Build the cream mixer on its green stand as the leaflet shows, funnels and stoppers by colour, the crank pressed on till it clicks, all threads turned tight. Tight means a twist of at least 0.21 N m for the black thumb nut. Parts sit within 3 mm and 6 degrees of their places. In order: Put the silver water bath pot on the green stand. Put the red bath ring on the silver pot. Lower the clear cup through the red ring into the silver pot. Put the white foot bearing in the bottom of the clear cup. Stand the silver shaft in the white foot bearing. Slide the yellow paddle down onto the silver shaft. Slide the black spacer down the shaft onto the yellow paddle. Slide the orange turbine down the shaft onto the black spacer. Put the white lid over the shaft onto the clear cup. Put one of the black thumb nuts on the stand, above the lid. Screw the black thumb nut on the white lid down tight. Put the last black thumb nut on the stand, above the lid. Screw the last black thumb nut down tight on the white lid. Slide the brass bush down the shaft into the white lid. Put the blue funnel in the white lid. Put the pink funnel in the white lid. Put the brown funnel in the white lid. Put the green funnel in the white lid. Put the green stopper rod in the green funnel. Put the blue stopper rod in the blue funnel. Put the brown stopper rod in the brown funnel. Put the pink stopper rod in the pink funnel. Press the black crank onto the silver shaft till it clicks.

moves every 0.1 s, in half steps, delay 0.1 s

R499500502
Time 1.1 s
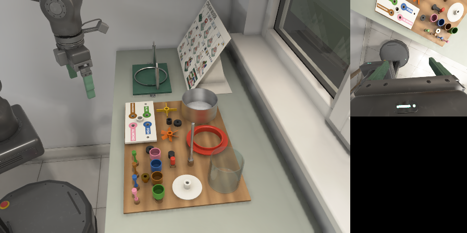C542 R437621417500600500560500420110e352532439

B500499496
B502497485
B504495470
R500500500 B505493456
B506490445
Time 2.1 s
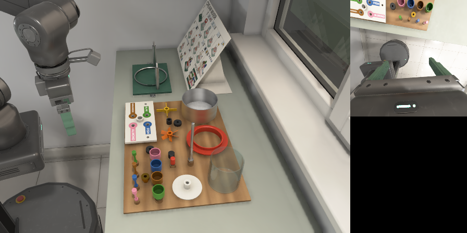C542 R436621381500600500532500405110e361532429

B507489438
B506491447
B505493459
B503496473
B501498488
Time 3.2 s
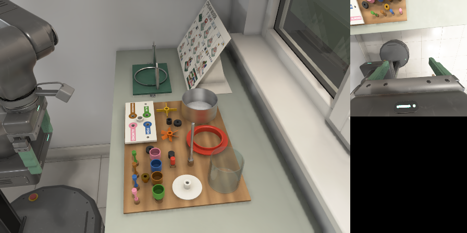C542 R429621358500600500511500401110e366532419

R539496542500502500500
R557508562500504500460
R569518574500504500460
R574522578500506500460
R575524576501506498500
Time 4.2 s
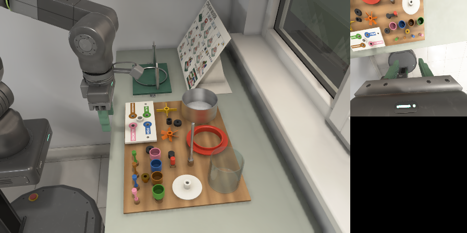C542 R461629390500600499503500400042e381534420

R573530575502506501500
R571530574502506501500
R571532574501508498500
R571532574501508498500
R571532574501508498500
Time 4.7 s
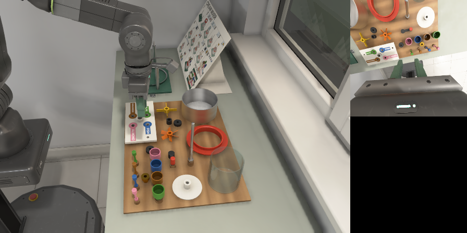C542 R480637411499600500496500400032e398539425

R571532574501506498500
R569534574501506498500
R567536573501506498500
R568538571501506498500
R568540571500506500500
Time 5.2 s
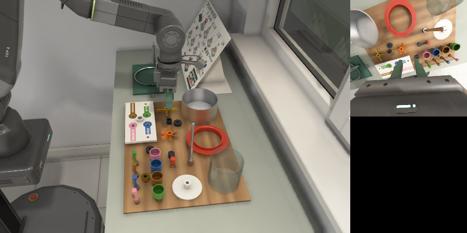C542 R500647431500600500490500401032e416548433

R568544571500506500500
R565546568501504498500
R559550561501504498500
R551550555
R535542536
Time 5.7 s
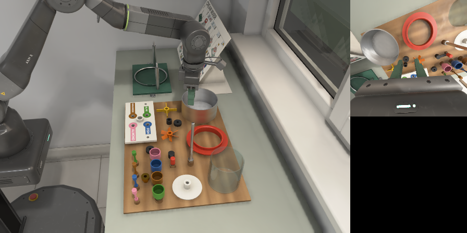C542 R518659449499600499485499401032e433564444

R518528518
R505512504
hold
R498498499
hold
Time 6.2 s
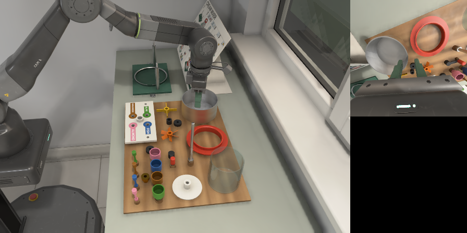C542 R523666455500600499485499401032e438570447

hold
hold
R496498498
R494496498
hold
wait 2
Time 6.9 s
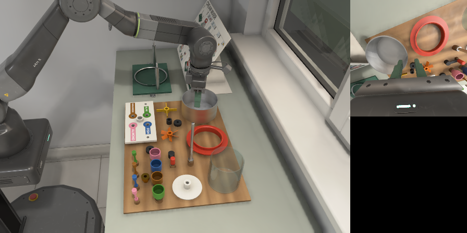C542 R523666454500600500485500401032e438570447

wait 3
R500510500
R502524501
R504544502502502501500
R505558504
R504562502
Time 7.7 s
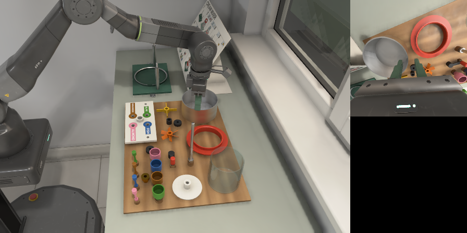C542 R524671455500600500484500401032e440573447

R500554500
R496538498
R498524499
R498512499
hold
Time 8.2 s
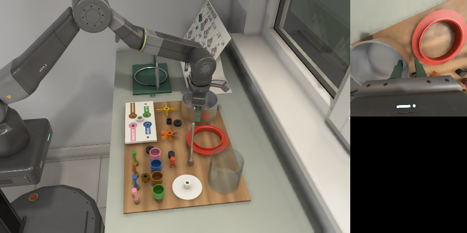C542 R524684455499600500484500401032e444578449

hold
R498496499501500498468
hold
hold
R498500499
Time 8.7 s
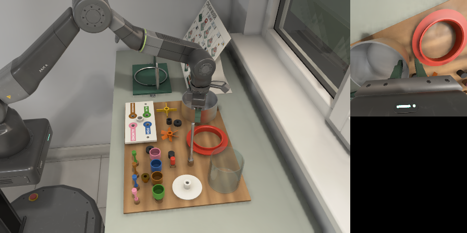C542 R524684455500600501484501401032e444578449

hold
hold
hold
hold
R498490499
R497476501
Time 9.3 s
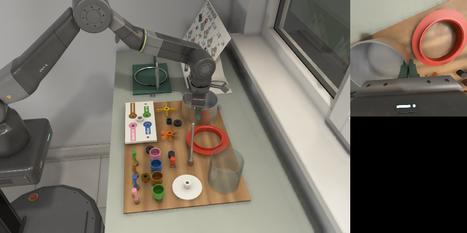C542 R524684455500600500484500401003e444578449

R490448509
R482426518
R470410531503502499500
R460408544502504501500
R452414554502506501500
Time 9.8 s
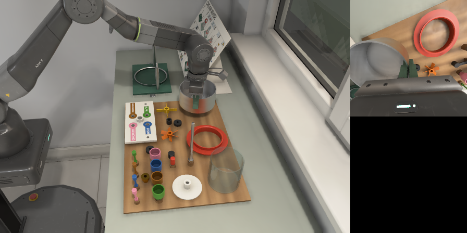C542 R521671459500600500483500401003e438570449

R448422559502508501500
R444430563503508499500
R439436566503508499500
R435444569502510501500
R434452572502510501500
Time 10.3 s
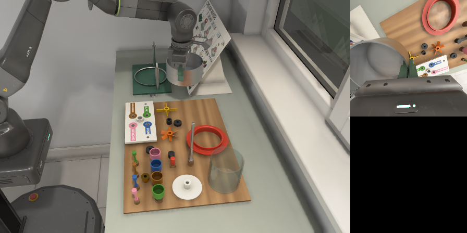C542 R507651475500600500477500403003e423558454

R432460576503510499500
R430466577503510499500
R430472577502512501500
R429480579502512501500
R429494579502510501500
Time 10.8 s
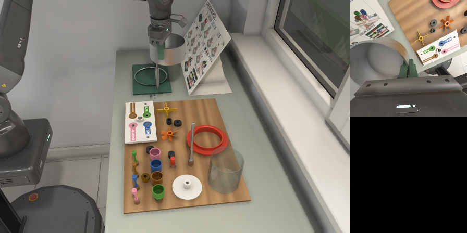C542 R488642495500600500467500406003e409551460

R429504579503508499500
R436524571503508499500
R445544562
R462570541502502501500
R478590521
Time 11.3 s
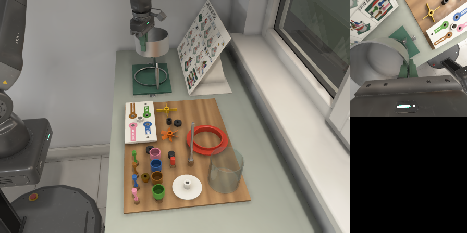C542 R471647516500600499460500408003e401550468

R491596505
R496590498
R499568497
R498544499
R498520499
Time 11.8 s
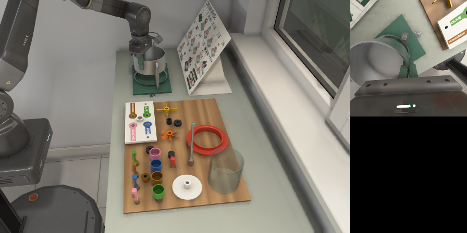C542 R468671519500600499459499409003e407558476

R499504497503500499500
R499494497
hold
R498494499503500499500
hold
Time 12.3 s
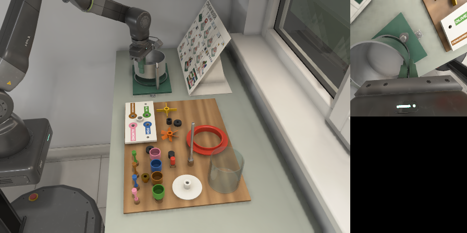C542 R468674519500600500459500409003e408559477

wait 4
R500510500
R499524502
R499532502503500499500
R500532500
R500528500
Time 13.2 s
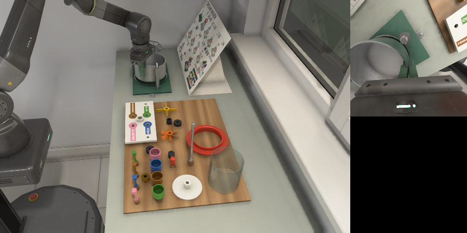C542 R469680519500600500459500409003e409561479

R498520499
hold
R499498497
hold
hold
R498498499500500500512
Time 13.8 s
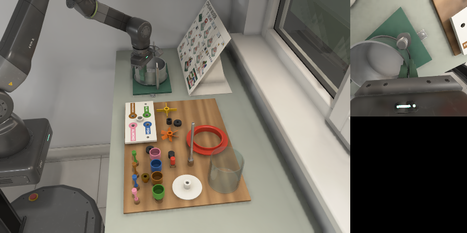C542 R469684519500600500459500409003e411564480

hold
hold
hold
hold
hold
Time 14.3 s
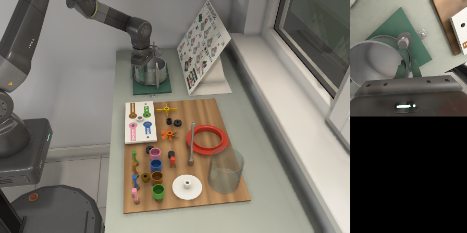C542 R469684519500600500459500409015e411564481

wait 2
R499480497
R499458497
R500428496
R501408492
R513398479501498498500
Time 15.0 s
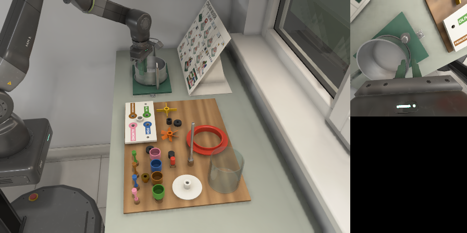C542 R469673519500600500459500409015e408560478

R528404464500496500510
R545424443500492500500
R557448428500488500500
R564470418500484500500
R567486415500482500500
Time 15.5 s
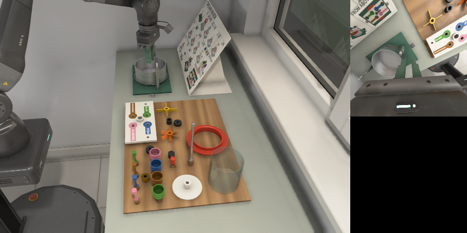C542 R480653506500600501466501406024e407552466

R566500412498480499500
R568508413498480499500
R568514413500480500500
R568520413500480500500
R565524414501480498500
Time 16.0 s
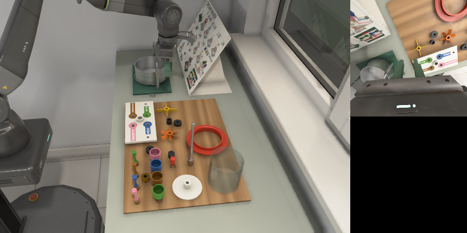C542 R499655483500600501484501401025e418555458

R564530416499480497500
R564532418498480499500
R564536418500482500500
R563540420501484498500
R562544422499486497500
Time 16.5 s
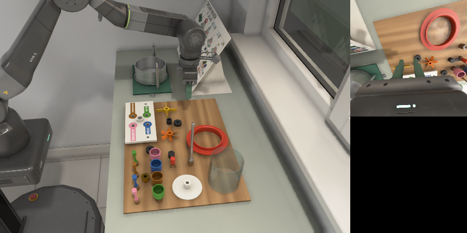C542 R516664461500600501502501400025e432564450

R557548428498488499500
R549548438500490500500
R532540459
R515528478
R505512493
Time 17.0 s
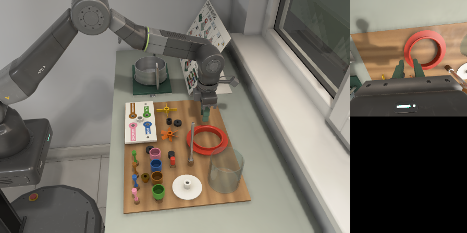C542 R529676446500600501511501401025e445577443

hold
hold
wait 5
R498512499
R498526499
R498538499
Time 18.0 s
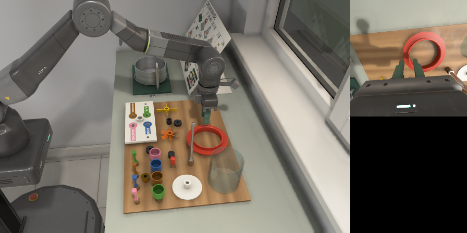C542 R530678445500600501510501401025e446579443

R498542499
R498538499
R498526499
R497510501
R497502501
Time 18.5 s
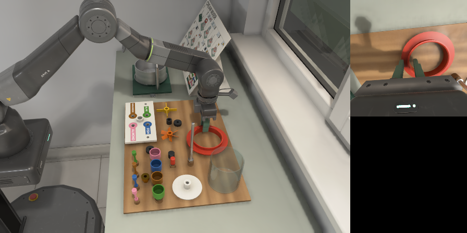C542 R530688445500600501510501401025e449583444

hold
R498498499500498500474
hold
hold
hold
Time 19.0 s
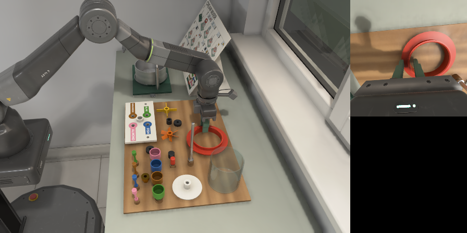C542 R530688445500600501511501401021e449583444

hold
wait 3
R498490499
R497476503
R489454515
R480434533
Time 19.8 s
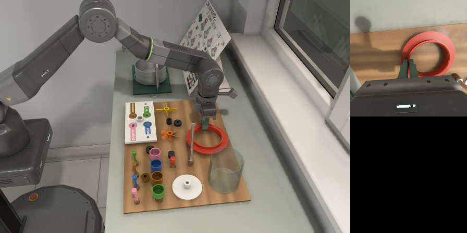C542 R529685446500600501511501401004e447581444

R469426554
R461430570
R454438581
R453446584
R452452586
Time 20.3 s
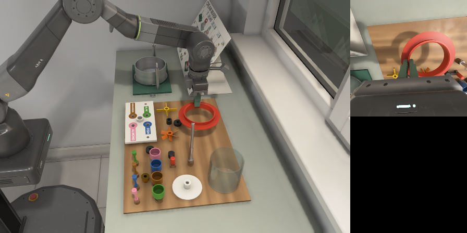C542 R521669461500600501511501401004e438571450

R451454588
R450458590
R449462589
R448466591
R450466592
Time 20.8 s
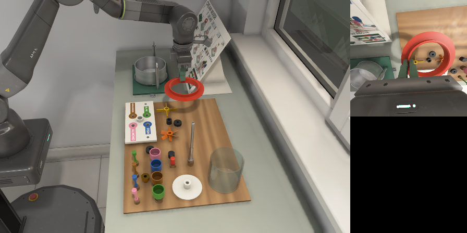C542 R508658485500600500511500401004e426563460

R449470594
R447474593
R447476593
R447478593500500500500
R447482593
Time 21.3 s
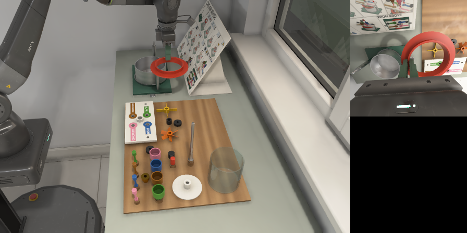C542 R493650513500600500511500401004e415561472

R447486593
R447492593
R449498594
R451512588
R456526577
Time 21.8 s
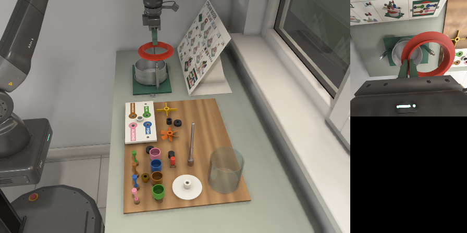C542 R481648536500600500511500401004e410564481

R469548550
R485560526
R495554507
R498534499
R497516497
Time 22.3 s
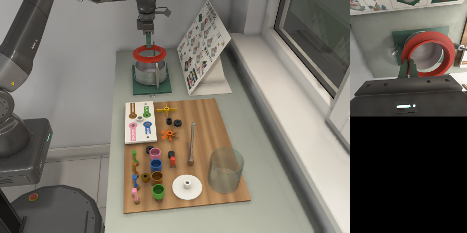C542 R474661549500600500511500401004e409570490

hold
hold
hold
hold
hold
R499496497
hold
R499496497
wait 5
R497510497
